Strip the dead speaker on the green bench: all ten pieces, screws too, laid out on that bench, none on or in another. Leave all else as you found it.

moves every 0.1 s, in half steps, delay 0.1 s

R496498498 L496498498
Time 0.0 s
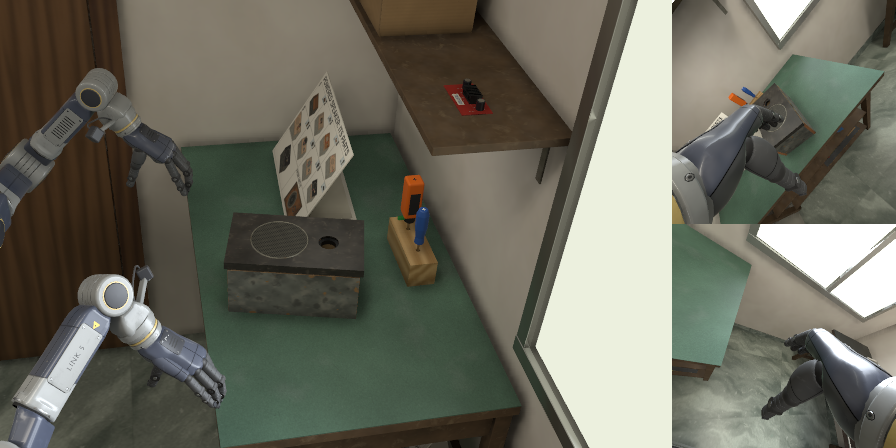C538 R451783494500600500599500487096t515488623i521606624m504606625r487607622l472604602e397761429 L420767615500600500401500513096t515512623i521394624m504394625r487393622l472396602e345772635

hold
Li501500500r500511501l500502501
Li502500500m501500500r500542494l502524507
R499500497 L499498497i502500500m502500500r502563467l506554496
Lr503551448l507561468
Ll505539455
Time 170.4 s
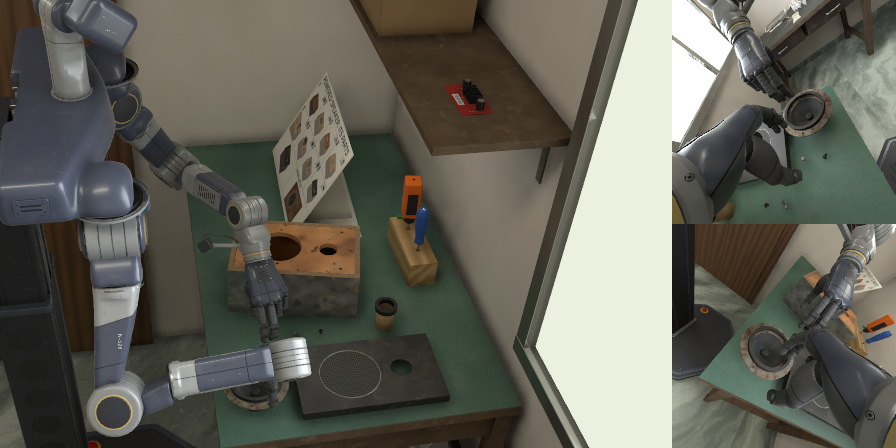C538 R486823530500600502478498598059t515509625i524584626m506584626r490540566l479539560e423788487 L479820573504600492456509589070t515496625i524410625m506411625r490460566l479461559e421785660

R500498503499500499500 L536444593504450501500
L538454595506450503500
R497498500 L539466599504448504500
L541482603504444504500e481500509
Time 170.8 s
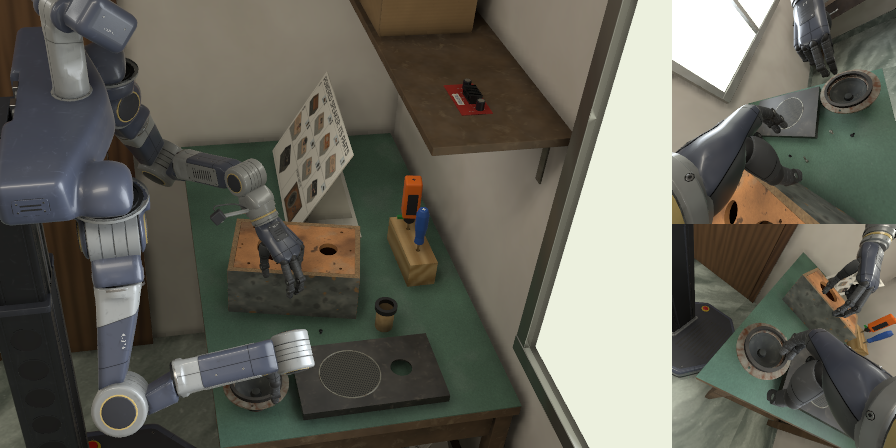C538 R486822531500600500478500598059t515509625i524584626m506584626r490540566l479539560e425787486 L487809594504600496426506567070t515496625i524410625m506411625r490460566l479461559e413786663

L542498607502442504500
L542510607502444504500
L541514600504446504500
L536514591504450504500
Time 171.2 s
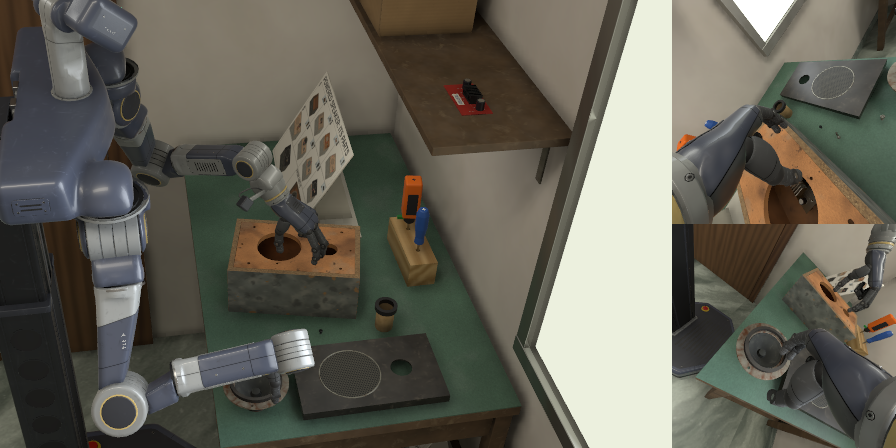C538 R486822531500600500478500598059t515509625i524584626m506584626r490540566l479539560e425787486 L497809617502600498405503530070t515496625i524410625m506411625r490460566l479461559e408786664

L528512573503460503500
L520508552501474501500e506496505
L512504531500484500500e506496508
Le503498503
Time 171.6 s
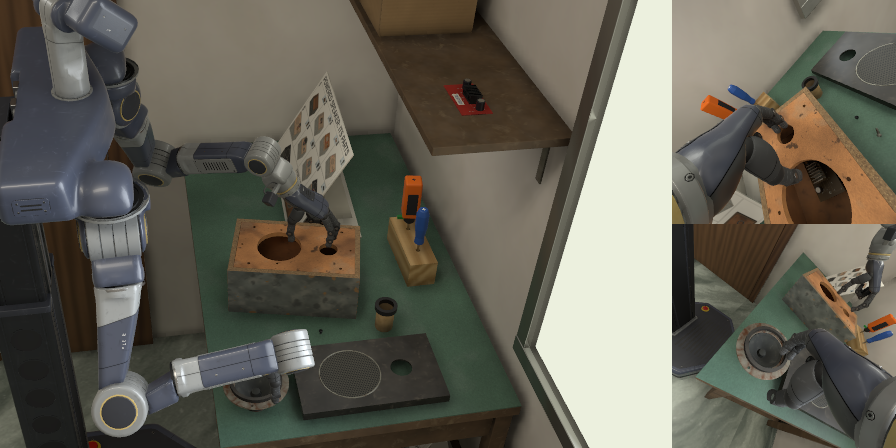C538 R486822531500600500478500598059t515509625i524584626m506584626r490540566l479539560e425787486 L503811632500600500400500504070t515496625i524410625m506411625r490460566l479461559e409787663

L499500501
hold
hold
hold
hold
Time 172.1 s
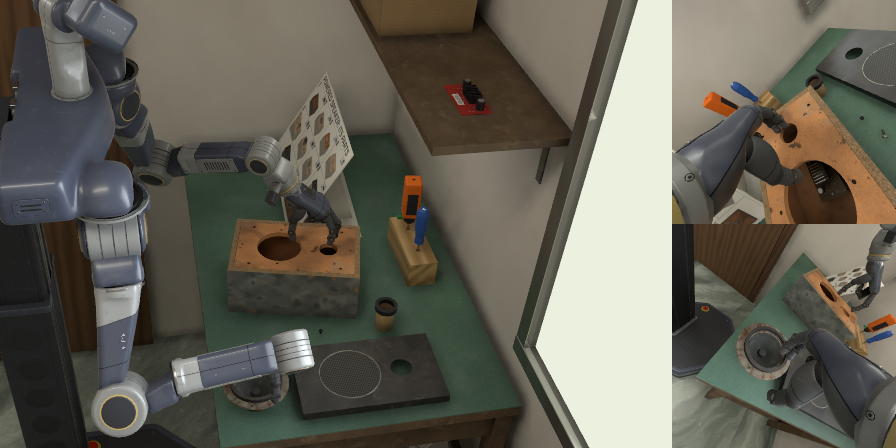C538 R486822531500600500478500598059t515509625i524584626m506584626r490540566l479539560e425787486 L503811632500600500400500502070t515496625i524410625m506411625r490460566l479461559e409786664

R497500500 L499500501
hold
R497500500
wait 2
L497504500t500497500i500506500m500505500
L496510502
L497518503501500501500i500505500m500505500
L497522503t500497500i500505500m500505500
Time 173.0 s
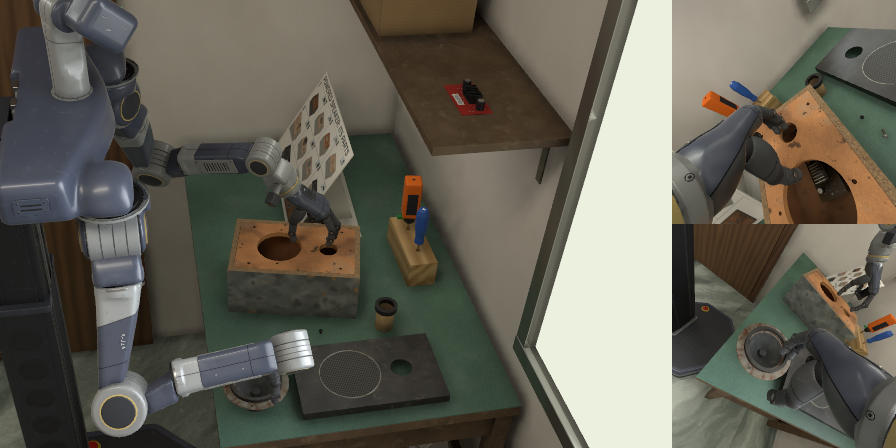C538 R486822531500600500478500598059t515509625i524584626m506584626r490540566l479539560e425787487 L503813633500600500400500502064t515494625i524415625m506414625r490460566l479461559e408787663

L497526500i500505500m500505500
L497526500t500497500i500505500m500505500
L497520500t500497500i500505500m500505500
L499512501t500497500i500505500m500505500
